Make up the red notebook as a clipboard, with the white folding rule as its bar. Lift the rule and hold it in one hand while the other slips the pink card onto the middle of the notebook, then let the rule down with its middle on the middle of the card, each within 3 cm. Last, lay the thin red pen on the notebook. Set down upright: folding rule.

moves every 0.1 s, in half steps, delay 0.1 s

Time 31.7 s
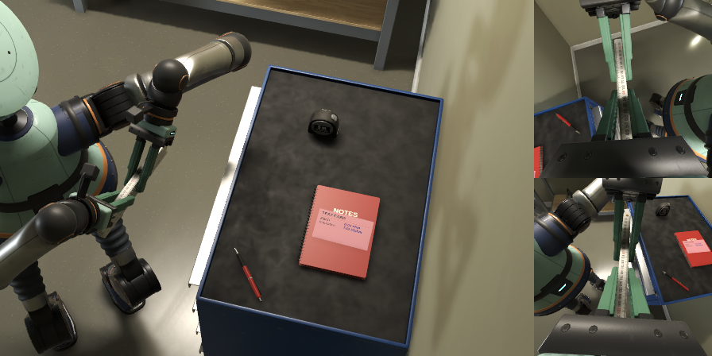C557 R438821440532570564589501454016e367828398 L441821446468572438411501546017e487818536

hold
hold
R502498498500500498532
hold
hold
hold
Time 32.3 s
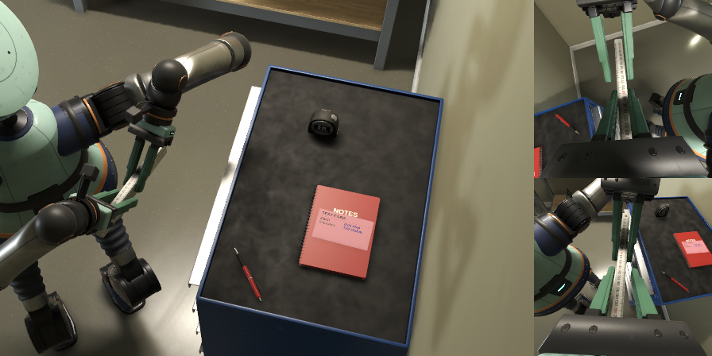C557 R439820440533570564589500454039e367828398 L441821446467572438412501547016e487818536

hold
hold
R498496498500500500532
R496486496
R493470489 L505500509
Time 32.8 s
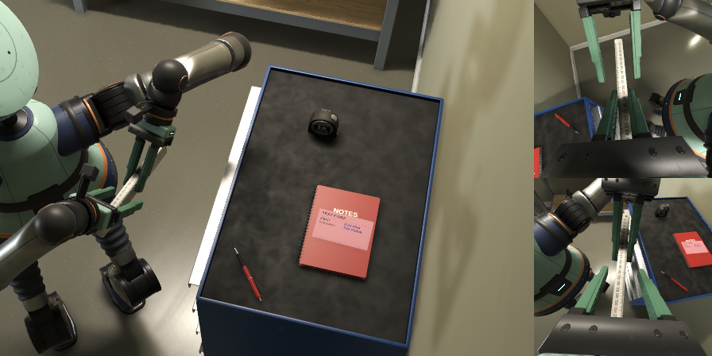C557 R438820440533570564589500454059e367828398 L441821446467572438412501547016e487818536

R490452483 L514504522
R488438479 L533512532500492500500
R488436477 L557520534500480500500
R490444481 L576526526500472500500
R493462487e492456519 L582526509500466500500
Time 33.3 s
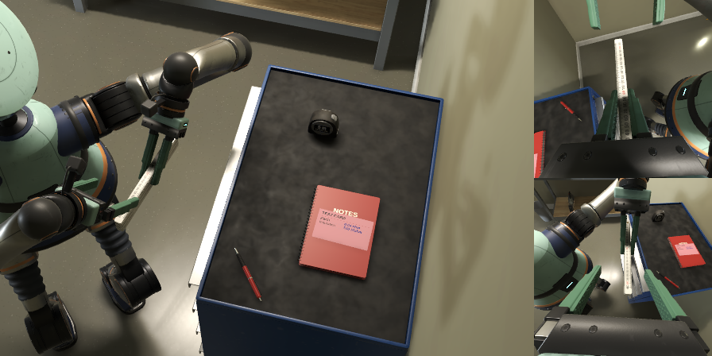C557 R435805434533570564589500454080e366817402 L450825453474571435408501538016e488825542

R497480492e491472509 L579528496500462500500
L577528494500460500500
L579528494500460500500
L581528495500462500500
L579526496500462500500
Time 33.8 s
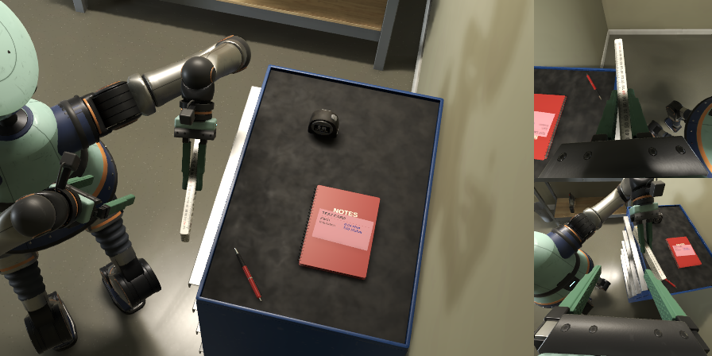C557 R435801433533570564589500454080e365810405 L472832452497571430400500504016e487834548

L581526497500460500500
L581526497500460500500
L581526499500462500500
L579526498500462500500
L577526498500462500500
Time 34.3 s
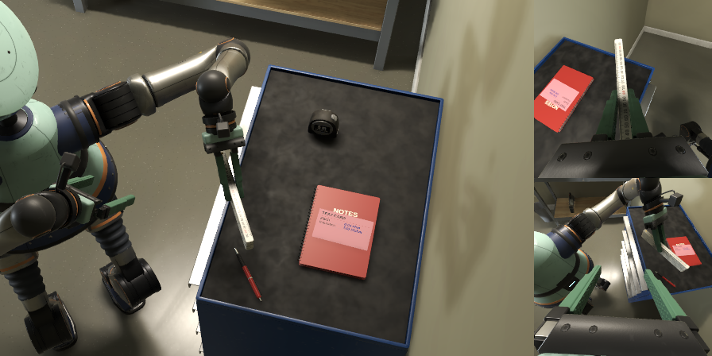C557 R435802433533570564589500454080e365810404 L494840452522572434405499468016e486838550

L576526500500462498500
L578526500500460498500
L578526500500460500500
L578528500500462500500
L578528500498462500500
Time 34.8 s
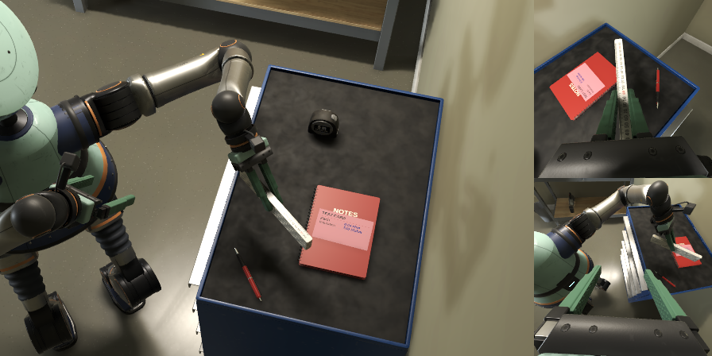C557 R435802433533570564589500454080e365810404 L517848452546572448425500434016e488837547

L578526502498460500500e506484483
L576526502500460500500
L574524502500462500500
L574528502500464500500
L572526502500464500500
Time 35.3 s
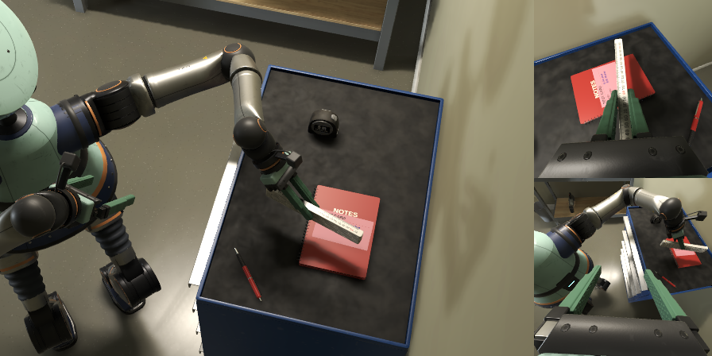C557 R435802433533570564589500454080e365810404 L536855452561572465451499413016e490834542

L564526503500466498500
L558530502500470498500e506482464
L544534501500478500500
L526534501500486500500
L512534501
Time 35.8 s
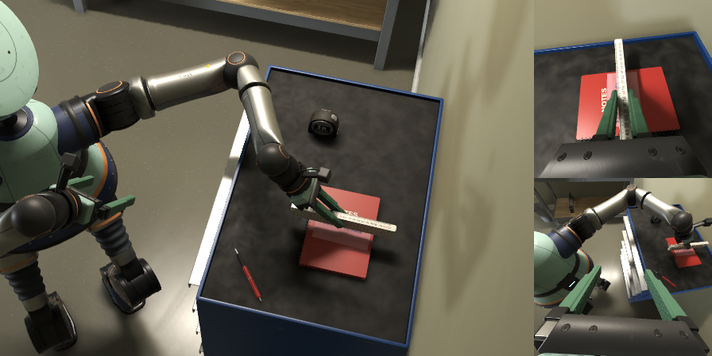C557 R435802433533570564589500454080e365810404 L552863453568572483476499403016e492830532

L504524502500498500500
L500514502
hold
L498500500
hold
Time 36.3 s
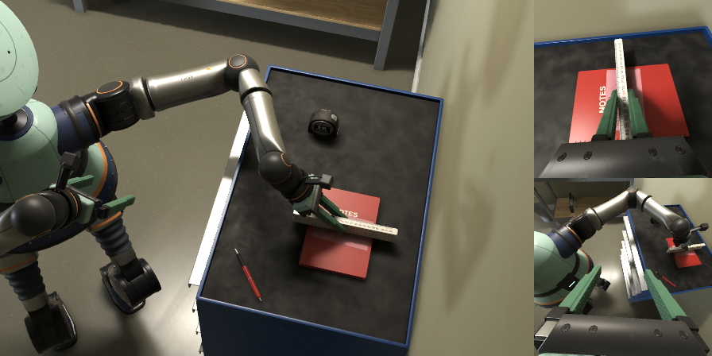C557 R435802433533570564589500454080e365810404 L552868453568572484478500403016e492831531

hold
hold
L500500500500500500524
hold
hold
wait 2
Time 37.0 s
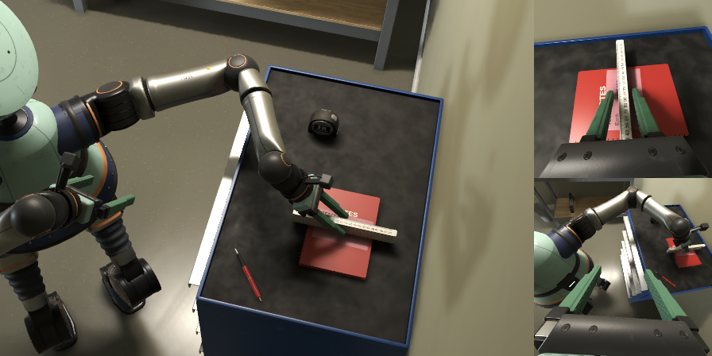C557 R435802433533570564589500454080e365810404 L552868453568572484478499403040e492831531

hold
L498498500
L496484500
L490468501
L474448499500506500500
L456436495500514500500
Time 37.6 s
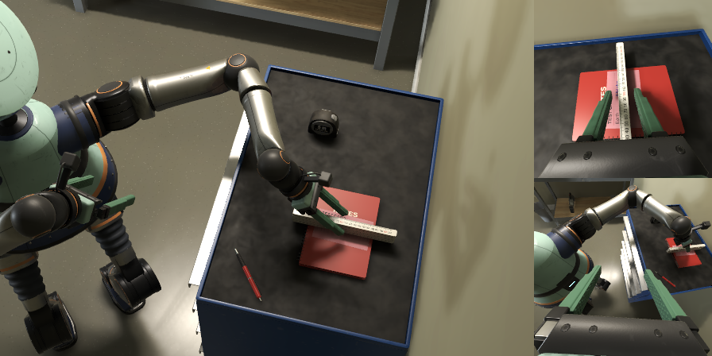C557 R435802433533570564589500454080e365810404 L551865453568572484478500403040e492830531

L441456486500522500500
L430484476500532500500
L428502474502536500500
L429504472502536500492
L429504472502536502500
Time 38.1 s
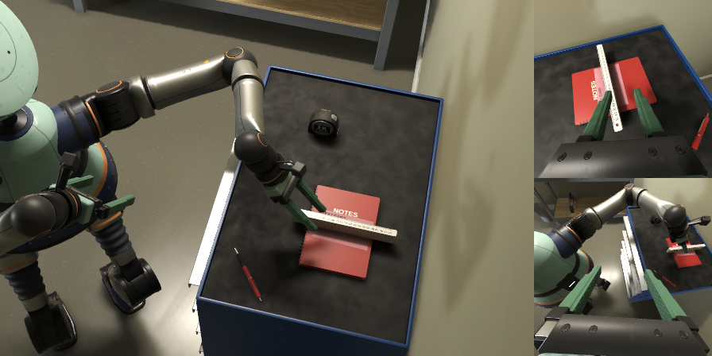C557 R435802433533570564589500454080e365810405 L533856448561572467453500412040e491832537

L427506472502536502500
L426506474500536502500e497500514
L424506474500536500500e497498512
L426504474502536500500e497500506
L428506474502536502500
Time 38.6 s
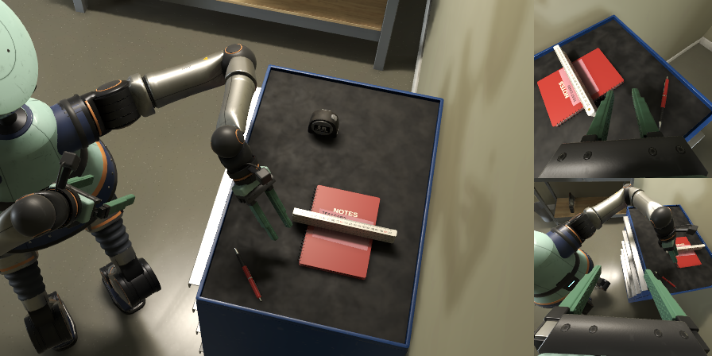C557 R435801433533570564589500454080e365810404 L513857441547572449426501433032e490832540

L428504474500534502500
L430504476500532502500
L448504482502526502500
L469504491502516500500
L486500497500508500500
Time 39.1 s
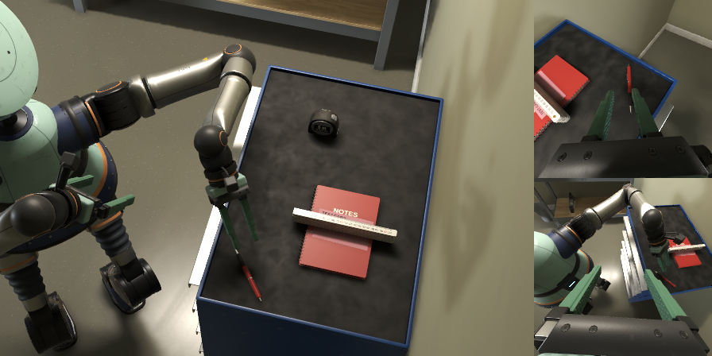C557 R435801433533570564589500454080e365810405 L497859435531574440411501454032e490832539

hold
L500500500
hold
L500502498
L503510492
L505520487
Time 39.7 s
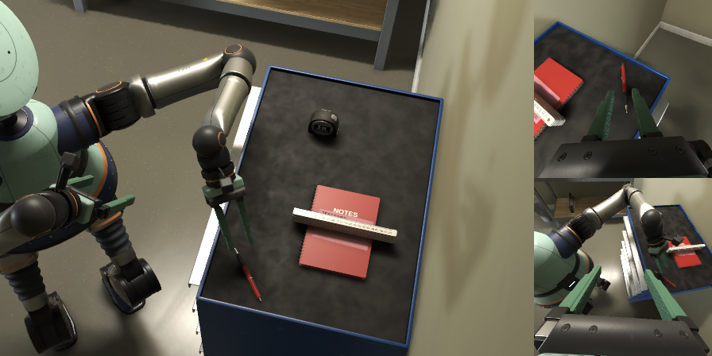C557 R435802433533570564589500454080e365810405 L495859434529574439409501458032e490832539

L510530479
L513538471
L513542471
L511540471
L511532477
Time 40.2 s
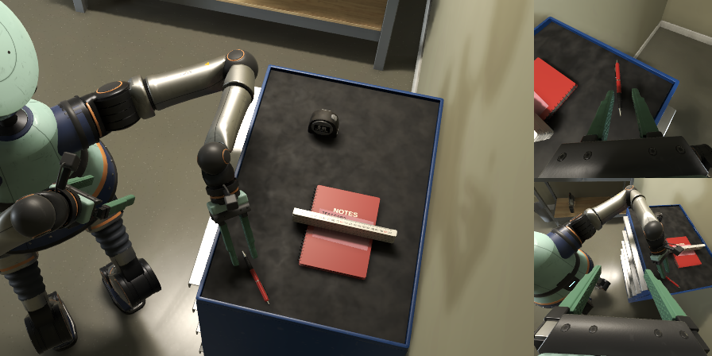C557 R435802433533570564589500454080e365810405 L498867428529574439409501458032e491832535

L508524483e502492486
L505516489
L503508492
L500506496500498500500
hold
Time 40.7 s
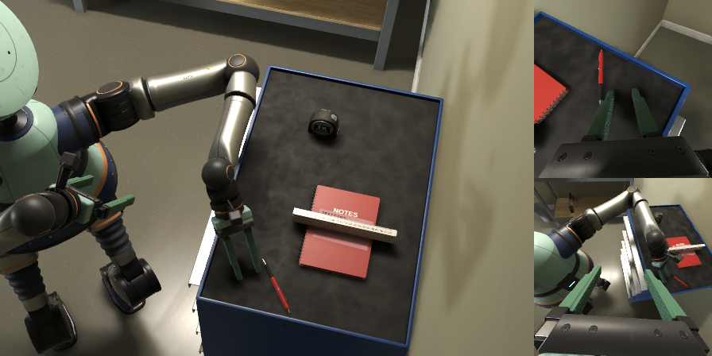C557 R435801433533570564589500454080e365810405 L500873424529574439409501458032e492831531

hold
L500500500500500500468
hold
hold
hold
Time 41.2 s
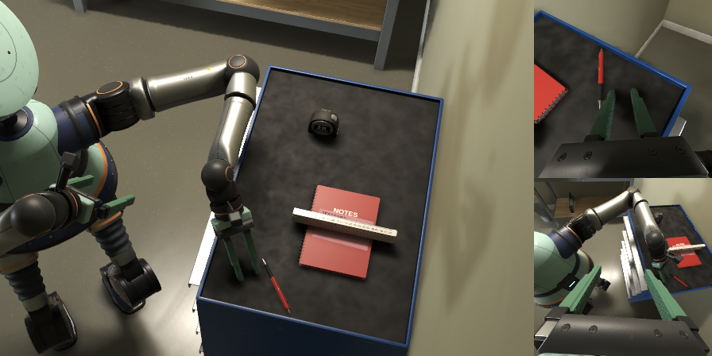C557 R435802433533570564589500454080e365810405 L500874424530574439410501457019e492831531

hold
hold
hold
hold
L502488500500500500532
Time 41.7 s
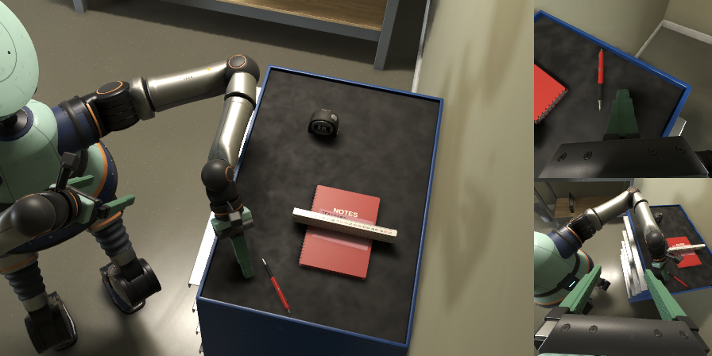C557 R435802433533570564589500454080e365810405 L500874424530574439410501457000e492831531

L506476499
L523466496498500500500
L539464494
L551478493
L553496490498500500500
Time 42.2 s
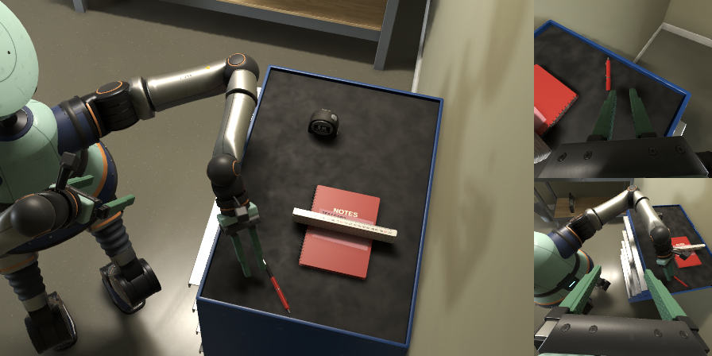C557 R435802433533570564589500454080e365810405 L506866423530573439410500457032e492830530

L542518484
L526528481
L516528482
L510522485
L505516490
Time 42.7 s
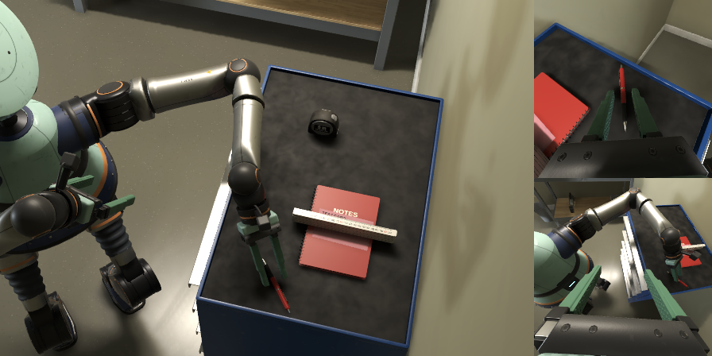C557 R435802433533570564589500454080e365810405 L515872419530573438410500457032e493831527

L503508494
L500504496
hold
hold
L500500502500500500468
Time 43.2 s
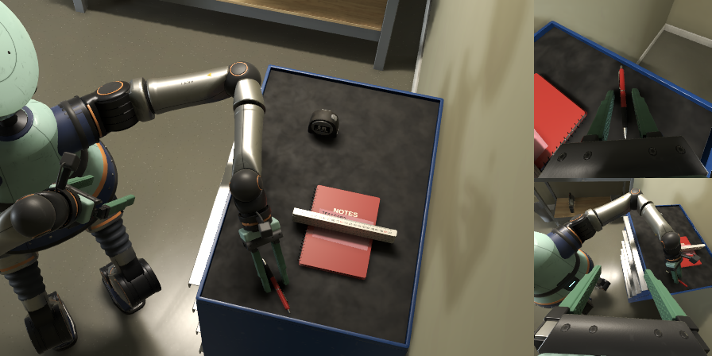C557 R435802433533570564589500454080e365810405 L515873417530573438410500457032e493831526

hold
hold
hold
hold
hold
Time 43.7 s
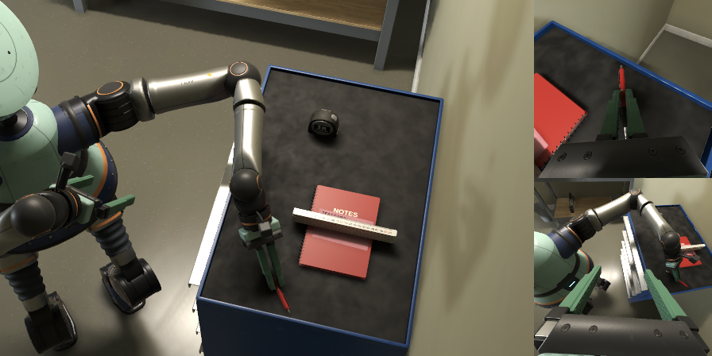C557 R435802433533570564589500454080e365810405 L515874417530573438410500457009e493831526

hold
hold
L500484500
L504466502500498500500
L519458508500488500500
L536460518500476500500e496482500
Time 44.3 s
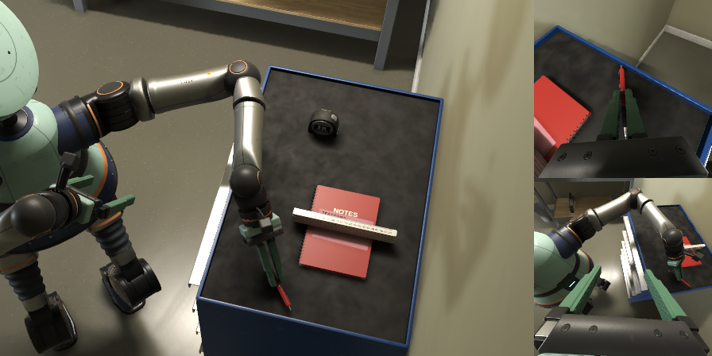C557 R435802433533570564589500454080e365810405 L516869418531573439411500455009e493830526

L548474523500466500500e496484498
L554490526500462500500e498490496
L555500528500462500500
L555500530500462500500
L555500530500462500500
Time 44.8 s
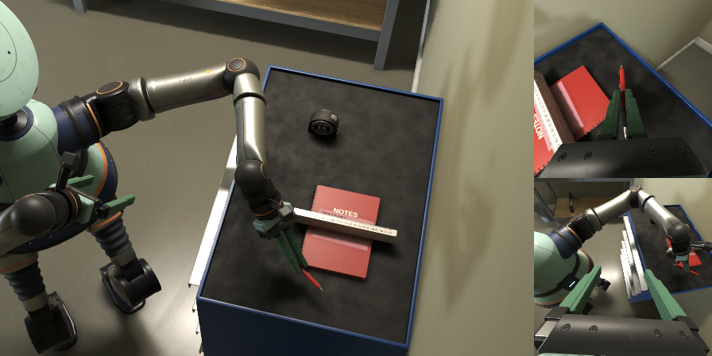C557 R435802433533570564589500454080e365810405 L531864426550573453432499427009e492827525

L553500528502462500500
L551500528502462500500
L549498527500464498500
L542500525500470498500
L536506522500474500500
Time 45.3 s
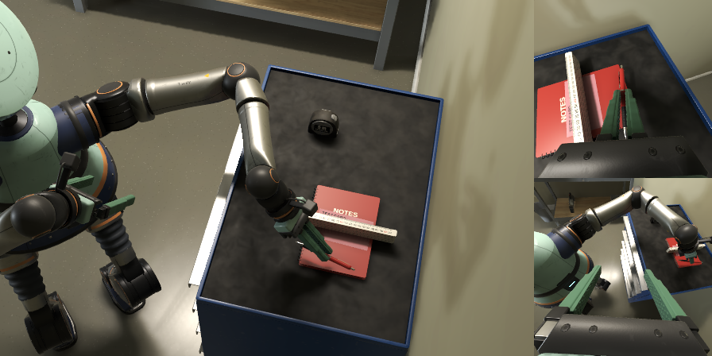C557 R435802433533570564589500454080e365810405 L543864433562573471457500410009e493826521

L525520513500482500500e499496488
L515530508500488500500
L508526505
L502520502
L500510500
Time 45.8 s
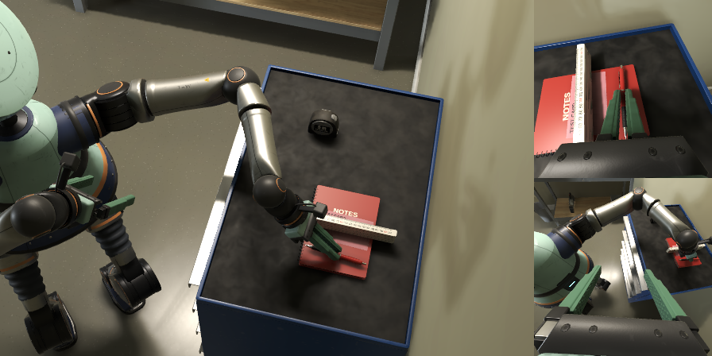C557 R435802433533570564589500454080e365810405 L548869436565573479469500405009e493826518

hold
hold
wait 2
L500502500500500500517
hold
hold
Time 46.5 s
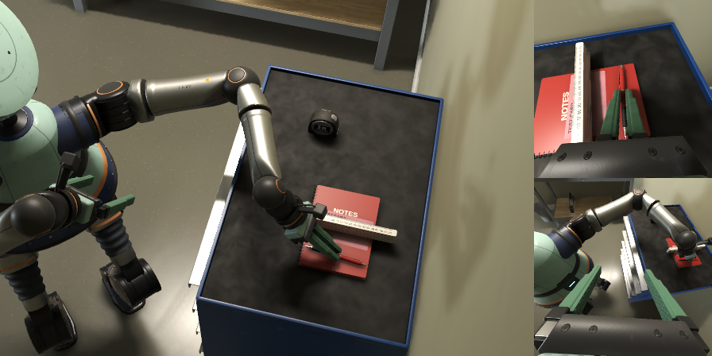C557 R435802433533570564589500454080e365810405 L548870435565573478469500405018e493827518

hold
L500498500
hold
L496492500500500500540
L492480501500500500540
L481460508500500500540
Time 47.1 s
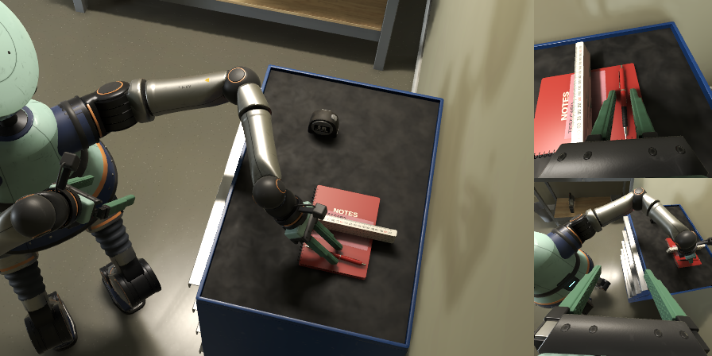C557 R435802433533570564589500454080e365810405 L548869436565573478469500405032e493826518

L472440519500500500540
L462430532500500500535
L457432546
L454438557
L455446564
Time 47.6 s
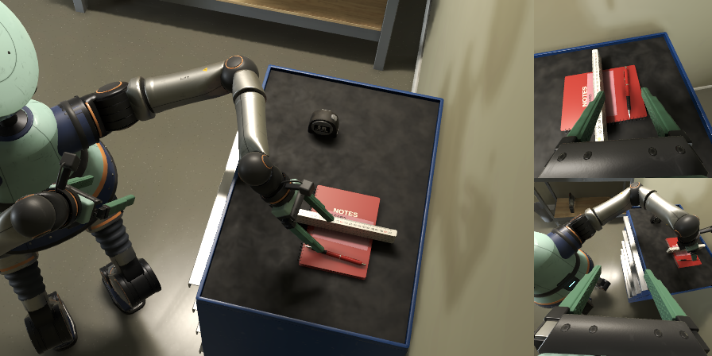C557 R435802433533570564589500454080e365810405 L540854442566572478469500405072e492824525

L462458554e492500541
L474472537502500500500
L486484521
hold
R500500500
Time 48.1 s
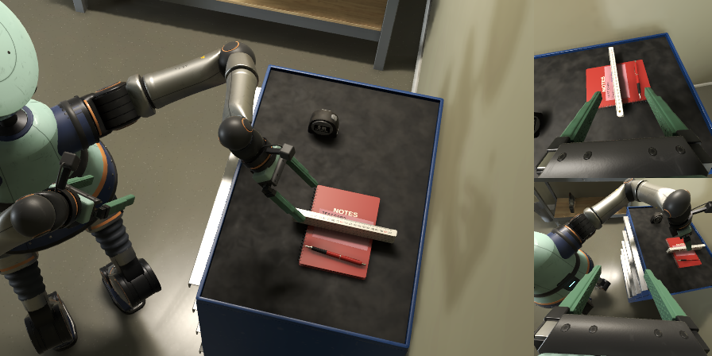C557 R435801433533570564589500454080e365810405 L531844454566572478469500405080e490824535

hold
hold
hold
hold
hold
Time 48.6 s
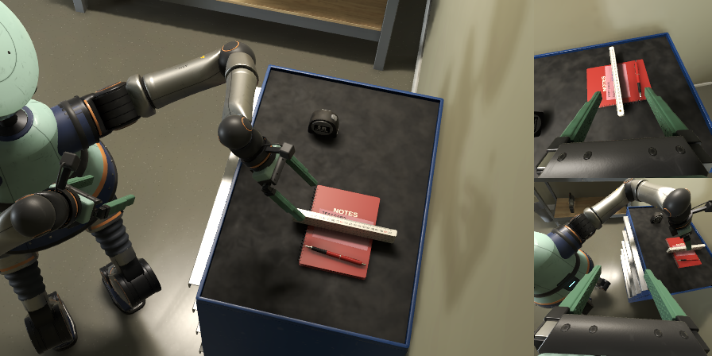C557 R435802433533570564589500454080e365810405 L531844454565573479469500405080e490824534

hold
hold
hold
hold
hold
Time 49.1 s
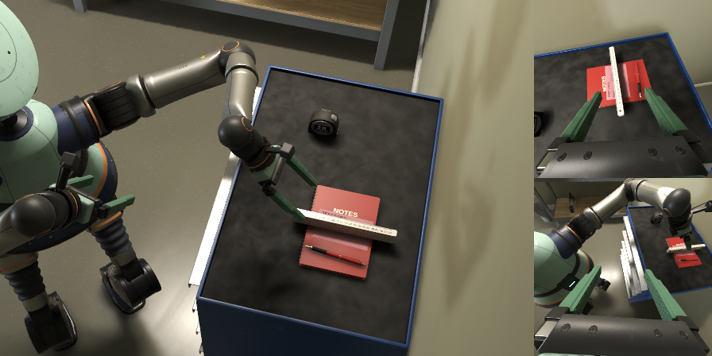C557 R435801433533570564589500454080e365810405 L531844454565573479469500405080e490824534

done
